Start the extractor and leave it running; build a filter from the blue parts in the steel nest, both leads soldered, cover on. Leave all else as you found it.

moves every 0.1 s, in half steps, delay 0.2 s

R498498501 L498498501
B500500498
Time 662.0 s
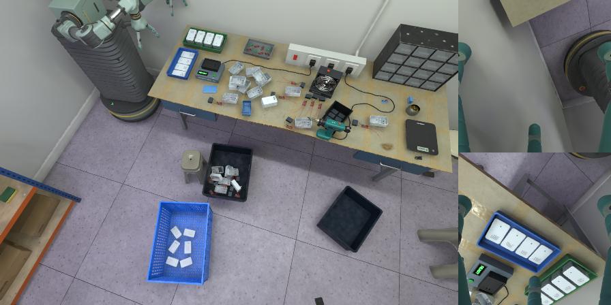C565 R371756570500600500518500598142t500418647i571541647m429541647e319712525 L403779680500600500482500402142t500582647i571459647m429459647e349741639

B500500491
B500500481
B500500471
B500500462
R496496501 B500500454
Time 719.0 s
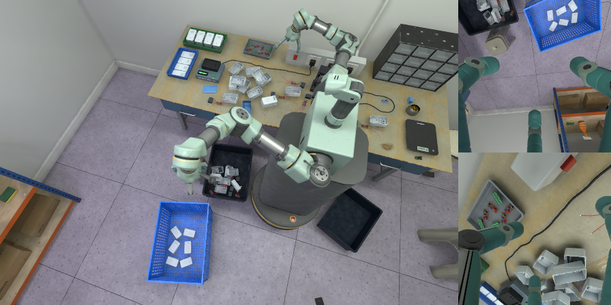C565 R598764564492595531484530406106t500477647i569540647m430541647e660723509 L466714325487599504510506401088t500552647i545474647m455474647e512687371

R634522582489530493500
R634522582491530493500e483492511
R634522582490530491500e465490520
R624520575491528493500
R610518565493526492500
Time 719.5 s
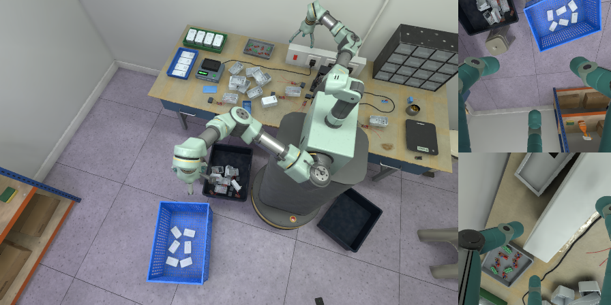C565 R625769581502597523466523409106t500477647i569540647m430541647e663722508 L466714325487599504510506401088t500552647i545474647m455474647e512687371

R585512549495520493500
R560506535498514494500
R535500519
R518498508
hold
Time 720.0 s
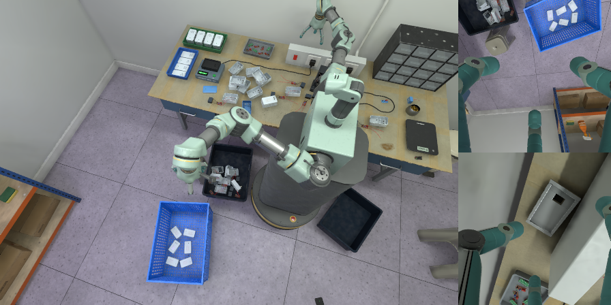C565 R644773593509598517453520414106t500477647i569540647m430541647e653719513 L466714325487599504510506401088t500552647i545474647m455474647e512687371

hold
hold
hold
hold
hold
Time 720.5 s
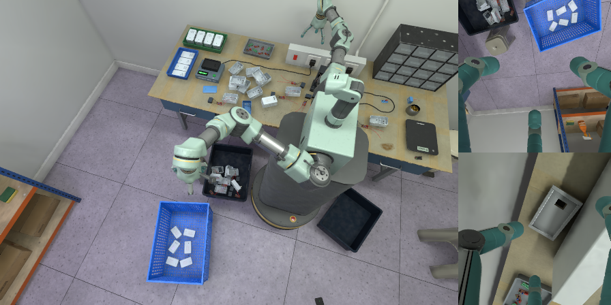C565 R645773593510598518453520414106t500477647i569540647m430541647e652719513 L466714325487599504510506401088t500552647i545474647m455474647e512687371

hold
hold
hold
hold
hold
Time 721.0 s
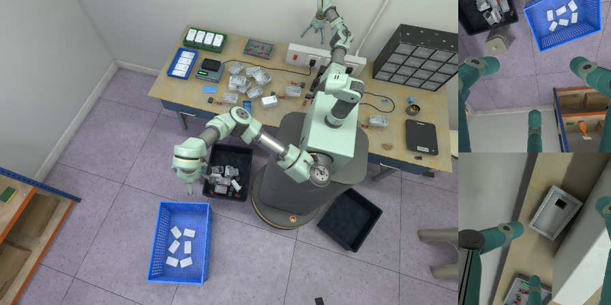C565 R645773593510598518453520414106t500477647i569540647m430541647e652719513 L466714325487599504510506401088t500552647i545474647m455474647e512687371

hold
hold
hold
hold
hold
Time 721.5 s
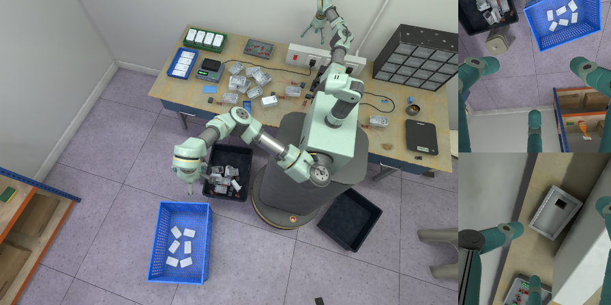C565 R645773593510598518453520414106t500477647i569540647m430541647e652719513 L466714325487599504510506401088t500552647i545474647m455474647e512687371

hold
hold
hold
hold
hold
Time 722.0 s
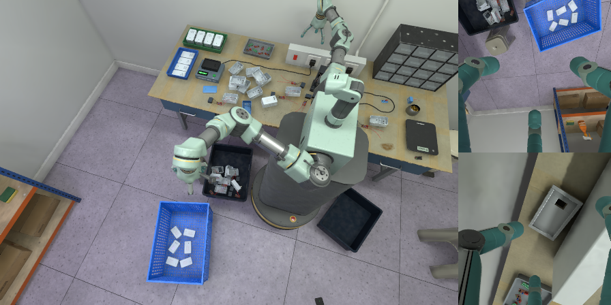C565 R645773593510598518453520414106t500477647i569540647m430541647e652719513 L466714325487599504510506401088t500552647i545474647m455474647e512687371

hold
hold
hold
hold
hold
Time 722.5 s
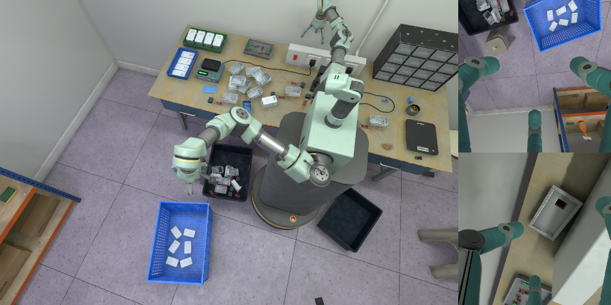C565 R645773593510598518453520414106t500477647i569540647m430541647e652719513 L466714325487599504510506401088t500552647i545474647m455474647e512687371

hold
hold
hold
hold
hold
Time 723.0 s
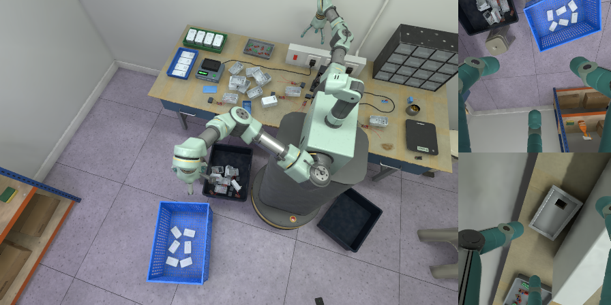C565 R645773593510598518453520414106t500477647i569540647m430541647e652719513 L466714325487599504510506401088t500552647i545474647m455474647e512687371

hold
hold
hold
hold
hold
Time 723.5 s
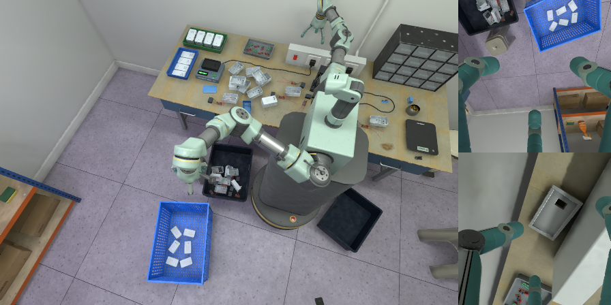C565 R645773593510598518453520414106t500477647i569540647m430541647e652719513 L466714325487599504510506401088t500552647i545474647m455474647e512687371

hold
R500506496
R499518496
R497538497
R493558498502498499500
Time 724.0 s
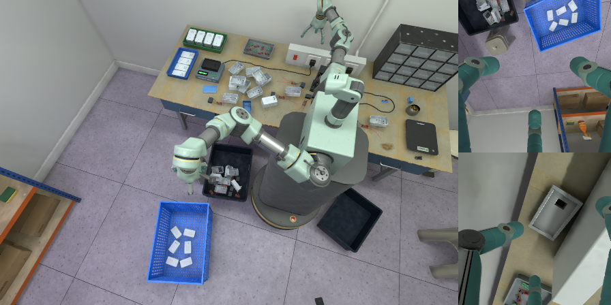C565 R645774593510598518453520414106t500477647i569540647m430541647e652719513 L466714325487599504510506401088t500552647i545474647m455474647e512687371

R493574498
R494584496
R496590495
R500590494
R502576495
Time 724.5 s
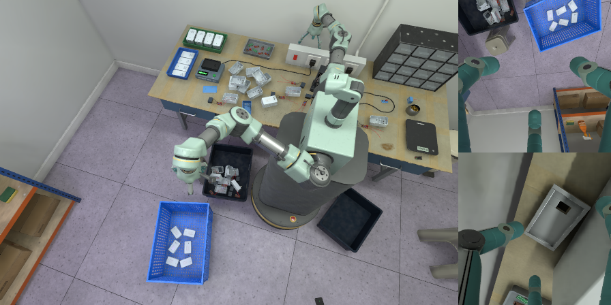C565 R644787594510598518454521414106t500477647i569540647m430541647e651721514 L466714325487599504510506401088t500552647i545474647m455474647e512687371

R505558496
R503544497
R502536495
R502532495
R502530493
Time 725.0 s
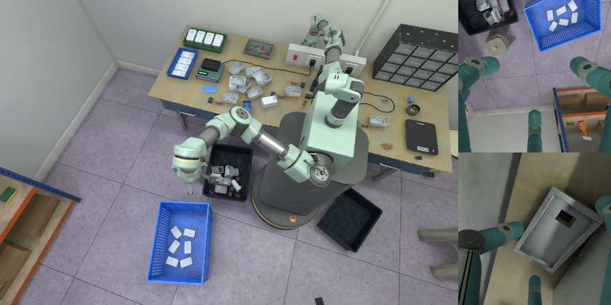C565 R644802594510598519454521414106t500477647i569540647m430541647e644722516 L466714325487599504510506401088t500552647i545474647m455474647e512687371

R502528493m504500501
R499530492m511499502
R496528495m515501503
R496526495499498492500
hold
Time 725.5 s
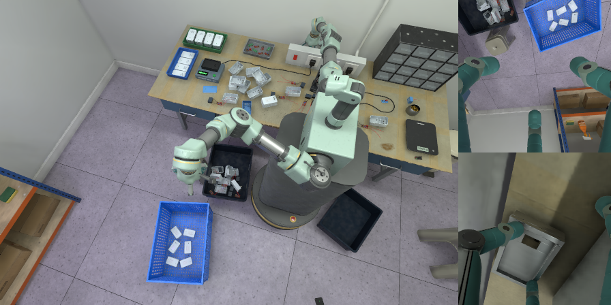C565 R645806594506598520452520415110t500477647i569540647m423540643e638723517 L466714325486599505509506401088t500552647i545474647m455474647e512687371

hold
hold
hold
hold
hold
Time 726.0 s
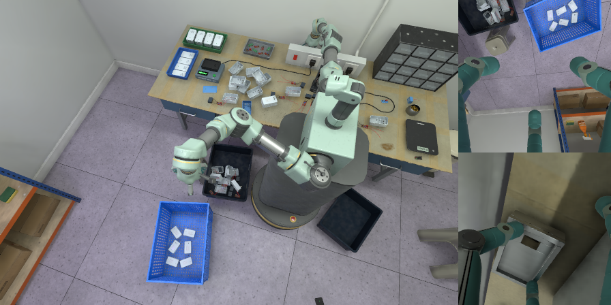C565 R644806594504598521452520415110t500477647i569540647m423540642e639722517 L466715325487599505510506401088t500552647i545474647m455474647e512687371

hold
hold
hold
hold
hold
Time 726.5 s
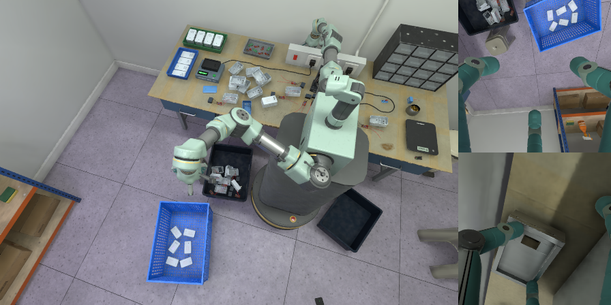C565 R644806594504598521452520415110t500477647i569540647m423540643e639722517 L466715325487599505510506401088t500552647i545474647m455474647e512687371

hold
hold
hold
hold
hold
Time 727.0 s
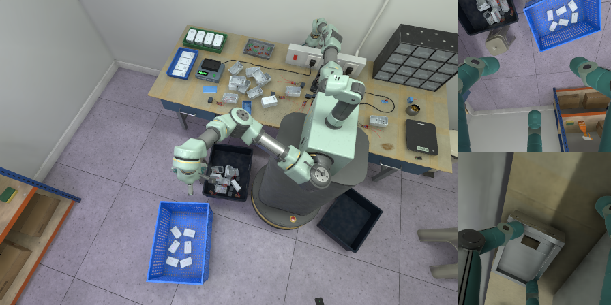C565 R644806594504598521452520415110t500477647i569540647m423540643e640722517 L466714325487599505510506401088t500552647i545474647m455474647e512687371

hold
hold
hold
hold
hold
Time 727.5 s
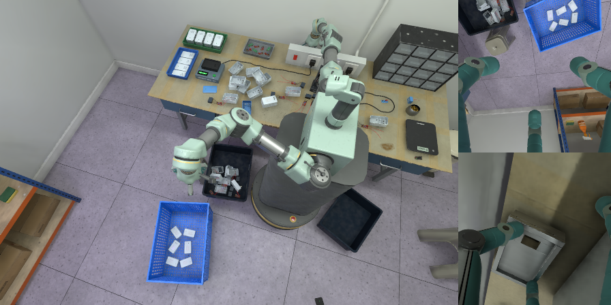C565 R644806594504598521452520415110t500477647i569540647m423540643e640722517 L466714325487599505510506401088t500552647i545474647m455474647e512687371

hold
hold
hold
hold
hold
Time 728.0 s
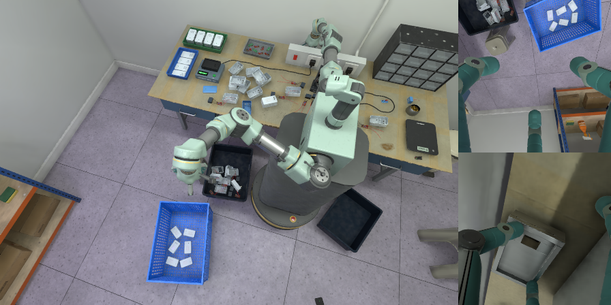C565 R644806594504598521452520415110t500477647i569540647m423540643e640722517 L466714325487599505510506401088t500552647i545474647m455474647e512687371

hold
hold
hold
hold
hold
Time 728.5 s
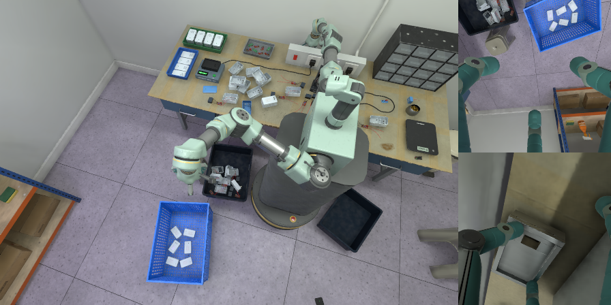C565 R644806594504598521452520415110t500477647i569540647m423540643e640722517 L466714325487599505510506401088t500552647i545474647m455474647e512687371

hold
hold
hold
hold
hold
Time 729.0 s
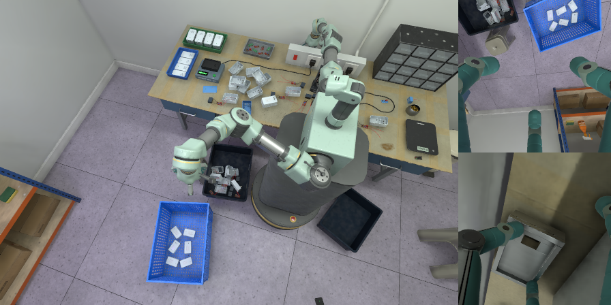C565 R644806594504598521452520415110t500477647i569540647m423540643e639722517 L466714325487599505510506401088t500552647i545474647m455474647e512687371

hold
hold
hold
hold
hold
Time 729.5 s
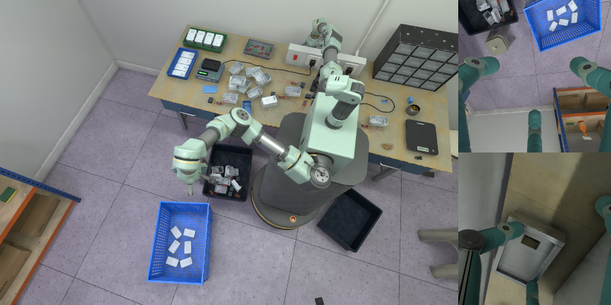C565 R644806594504598521452520415110t500477647i569540647m423540643e639722517 L466714325487599505510506401088t500552647i545474647m455474647e512687371

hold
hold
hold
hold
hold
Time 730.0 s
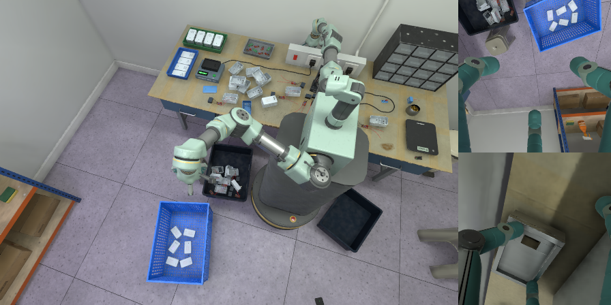C565 R644806594504598521452520415110t500477647i569540647m423540643e639722517 L466714325487599505510506401088t500552647i545474647m455474647e512687371

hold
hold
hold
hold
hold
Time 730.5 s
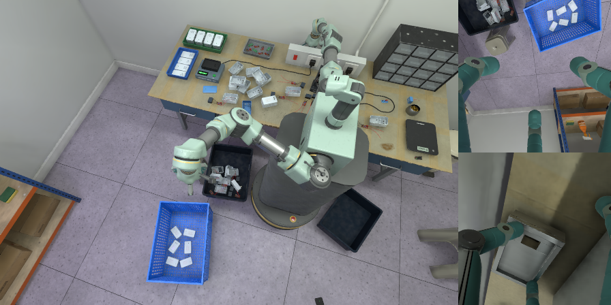C565 R644806594504598521452520415110t500477647i569540647m423540643e639722517 L466714325487599505510506401088t500552647i545474647m455474647e512687371

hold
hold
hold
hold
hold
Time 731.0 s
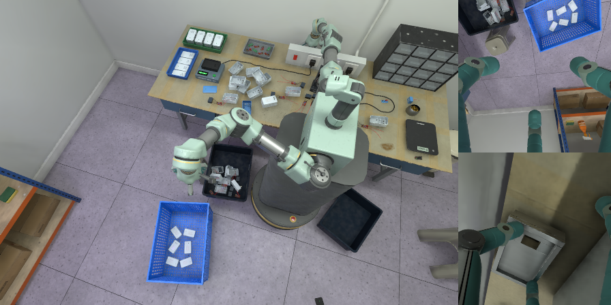C565 R644806594504598521452520415110t500477647i569540647m423540643e639722517 L466714325487599505510506401088t500552647i545474647m455474647e512687371

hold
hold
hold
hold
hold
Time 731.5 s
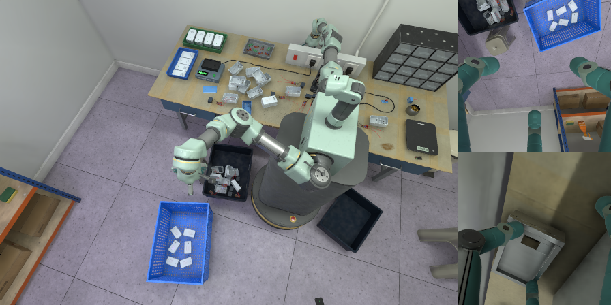C565 R644806594504598521452520415110t500477647i569540647m423540643e639722517 L466714325487599505510506401088t500552647i545474647m455474647e512687371

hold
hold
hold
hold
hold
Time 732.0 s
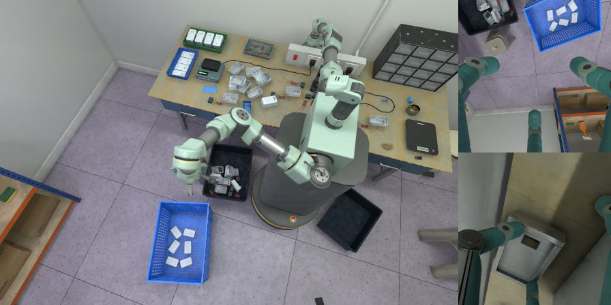C565 R644806594504598521452520415110t500477647i569540647m423540643e639722517 L466714325487599505510506401088t500552647i545474647m455474647e512687371

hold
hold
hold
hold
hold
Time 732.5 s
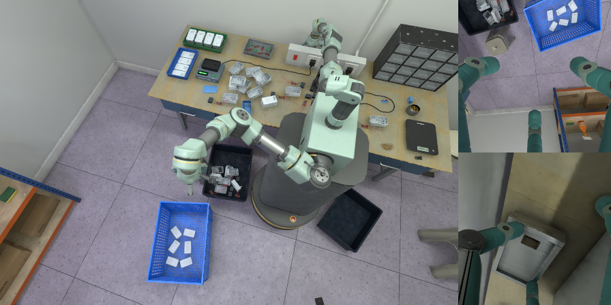C565 R644806594504598521452520415110t500477647i569540647m423540643e639722517 L466714325487599505510506401088t500552647i545474647m455474647e512687371

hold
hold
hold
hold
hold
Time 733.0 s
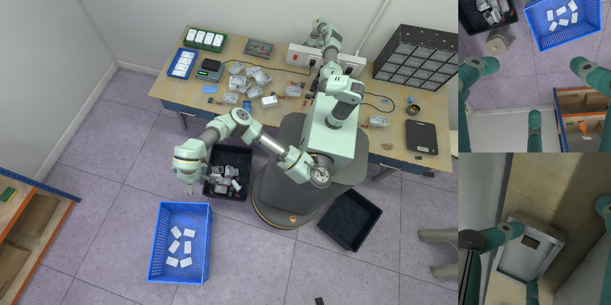C565 R644806594504598521452520415110t500477647i569540647m423540643e639722517 L466714325487599505510506401088t500552647i545474647m455474647e512687371

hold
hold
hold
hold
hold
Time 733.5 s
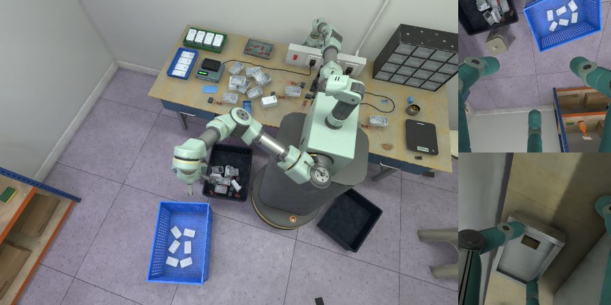C565 R644806594504598521452520415110t500477647i569540647m423540643e639722517 L466714325487599505510506401088t500552647i545474647m455474647e512687371

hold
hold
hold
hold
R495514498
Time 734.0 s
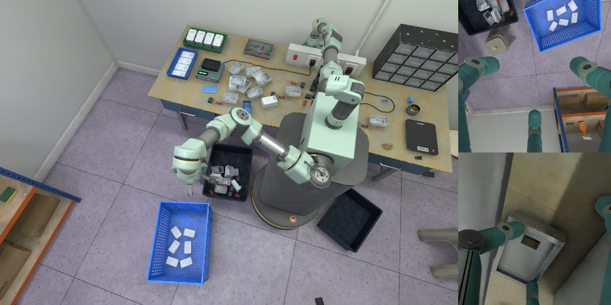C565 R644806594504598521452520415110t500477647i569540647m423540643e639722517 L466714325487599505510506401088t500552647i545474647m455474647e512687371

R495508498
R494498496
R496486495m514501505
R496476495
R497468497m512502503
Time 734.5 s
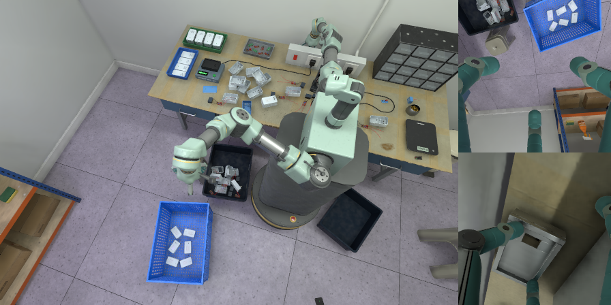C565 R644806594505598520452520414109t500477647i569540647m425539644e640722517 L465714325487599504510506401088t500552647i545474647m455474647e512687371

R489466504503496490500m510501502
R476468511507494491500m505499501
R460474519510492492500
R450482525512492493500
R446488531514490492500m501500500e450500510
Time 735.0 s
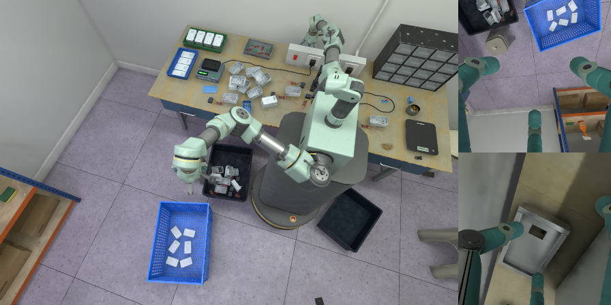C565 R642801596511597521455524414102t500477647i569540647m439541647e643721516 L466714325486599504510506401088t500552647i545474647m455474647e512687371

R447492531514490492500e452508509 Le501502502
R451494529515490494500e453514507
R456496525513492495500
R468502516509494496500
R476508509
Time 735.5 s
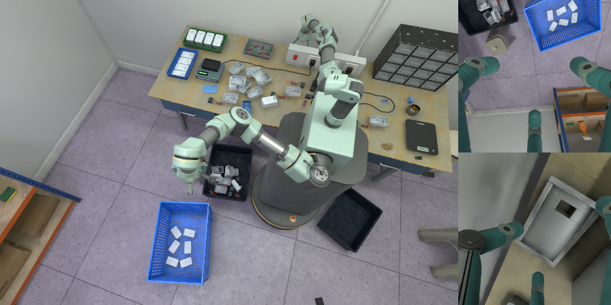C565 R631799604514594532463535414101t500477647i569540647m440541647e633721518 L466714325487599504510506401088t500552647i545474647m455474647e512687371

R488514502504498499500
R496516500
R503516492
R508510488498500501500
R514506482496500501500
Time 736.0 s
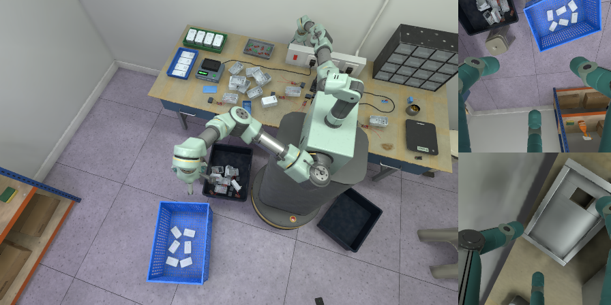C565 R627803605514593534465537414101t500477647i569540647m440541647e628724519 L466714325487599504510506401088t500552647i545474647m455474647e512687371

R517502477494500502500
R520500473493500505500
R524500472493500505500i505503498
R526502473493500505500i512508495
R528502472493500503500i518513492
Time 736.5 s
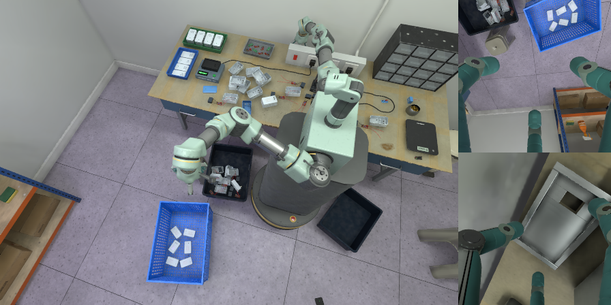C565 R629804602513594531464533413094t500477647i561534650m440541647e632723518 L465714325487599504510506401088t500552647i545474647m455474647e512687371

R529504470493500503500i522517490
R533504468493500503500i521518490
R533504468493500505500i521520491
R535504468493502505500i520521491
R534504466493502505500i520521491
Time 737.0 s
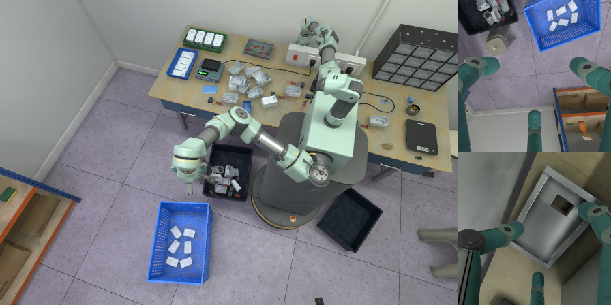C565 R632804599511596527465529411089t500477647i555530651m440541647e636722518 L465714325487599504510506401088t500552647i545474647m455474647e512687371

R532506466493502503500i521520492
R531504469493502503500i521519492
R526500473i523517493
R523490481497502503500i523516493
R518480487i525514493
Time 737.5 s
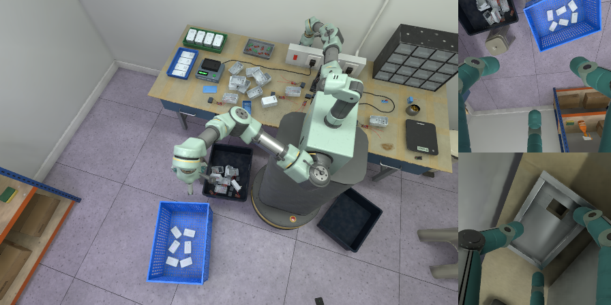C565 R637804594509597522464524410085t500477647i547530651m440541647e643720516 L465714325487599504510506401088t500552647i545474647m455474647e512687371

R520474490i526511493
R523470493i528507492
R531472492498500501500i529505490
R532478494498500501500i508502497
R532486494i496500502
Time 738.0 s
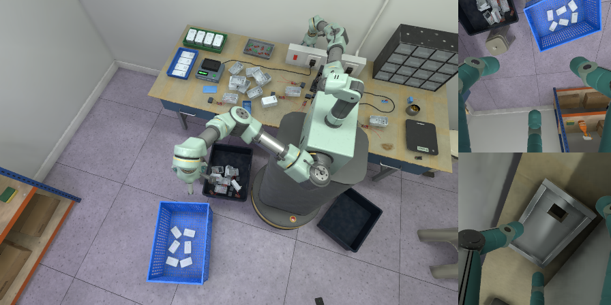C565 R641800593508597521463523410105t500477647i576541644m440541647e648718515 L466714325486599504509506401088t500552647i545474647m455474647e512687371

R526490495i490499504
R518492496i492498503
Ri495499502
hold
hold
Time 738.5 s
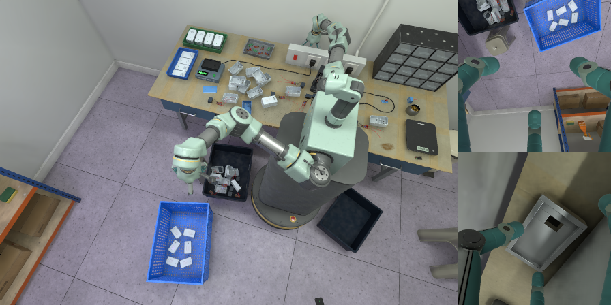C565 R645799593508598520463522410102t500477647i571540646m440541647e650718514 L466714325487599504509506401088t500552647i545474647m455474647e512687371

hold
hold
hold
hold
hold
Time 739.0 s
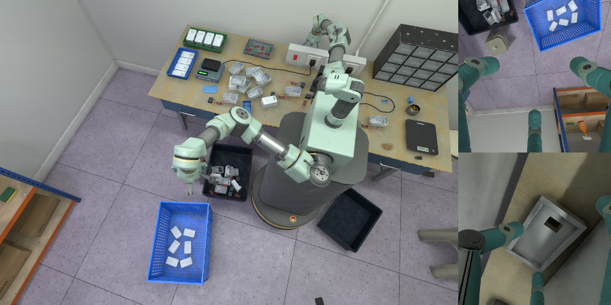C565 R646799593508598520463522410101t500477647i570540647m440541647e650718514 L466714325487599504510506401088t500552647i545474647m455474647e512687371

hold
hold
hold
hold
hold
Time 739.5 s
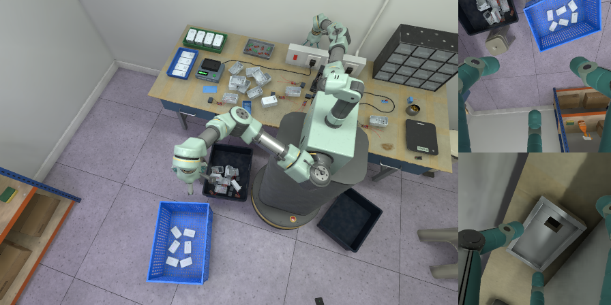C565 R646799593508598520463522410101t500477647i570540647m440541647e650718514 L466714325487599504510506401088t500552647i545474647m455474647e512687371

hold
hold
hold
hold
hold
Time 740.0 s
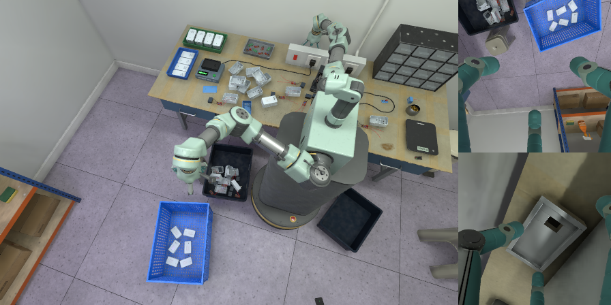C565 R646799593508598520463522410101t500477647i570540647m440541647e650718514 L466714325487599504510506401088t500552647i545474647m455474647e512687371

hold
hold
Rt500497500m502498500
Rt500496500m494499500
Rt500497500m491500500
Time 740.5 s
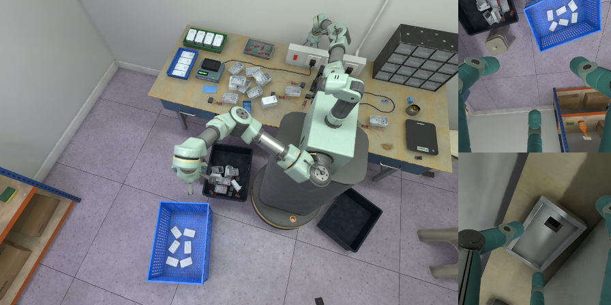C565 R646799593508598520463522410101t500477647i570540647m440541647e650718514 L466714325487599504510506401088t500552647i545474647m455474647e512687371

hold
Rm496500499
hold
hold
Rm499500500
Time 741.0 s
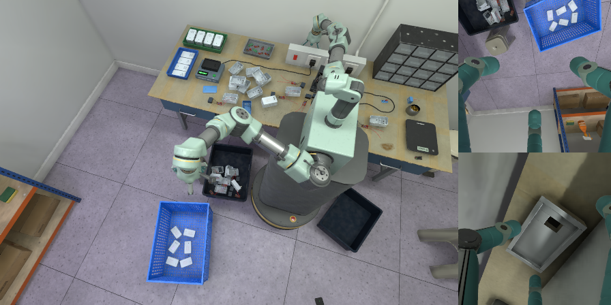C565 R646799593508598520463522410108t500474647i570540647m432540647e650718514 L466714325487599504510506401088t500552647i545474647m455474647e512687371

hold
hold
hold
hold
hold
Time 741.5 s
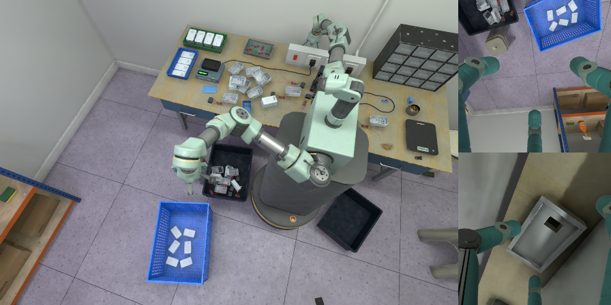C565 R646799593508598520463522410109t500474647i570540647m430540647e650718514 L466714325487599504510506401088t500552647i545474647m455474647e512687371

hold
hold
hold
hold
hold
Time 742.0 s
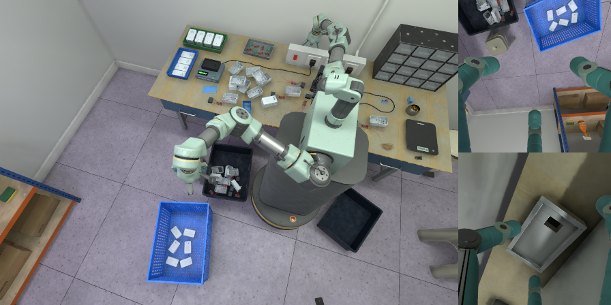C565 R646799593508598520463522410109t500474647i570540647m431540647e650718514 L466714325487599504510506401088t500552647i545474647m455474647e512687371

hold
hold
hold
hold
hold
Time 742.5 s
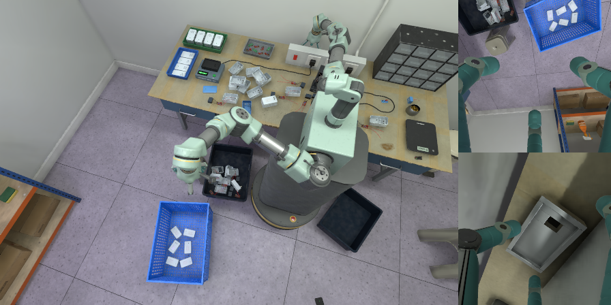C565 R646799593508598520463522410109t500474647i570540647m431540647e650718514 L466714325487599504510506401088t500552647i545474647m455474647e512687371

hold
hold
hold
R497498499
R494502502500502500500
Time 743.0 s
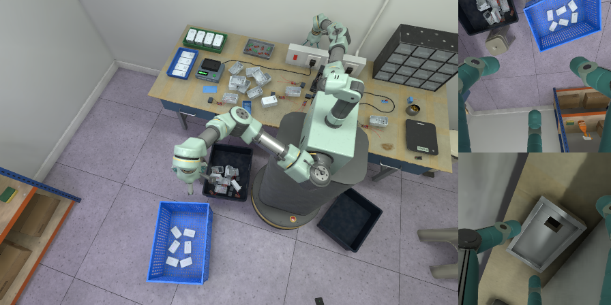C565 R646799593508598520463522410109t500474647i570540647m431540647e650718514 L466714325487599504510506401088t500552647i545474647m455474647e512687371

R488510507500506500500
R483516511500508500500
R481520512
R484522508500506500500
R491522504
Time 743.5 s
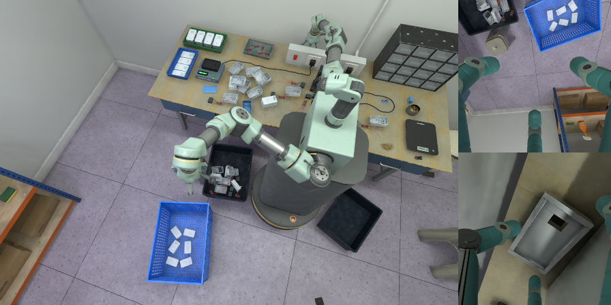C565 R644801594509598520461521411109t500474647i570540647m431540647e645719516 L466714325487599504510506401088t500552647i545474647m455474647e512687371

R498524501502502499500
R501522497
R502522495
R500518494
R500512494
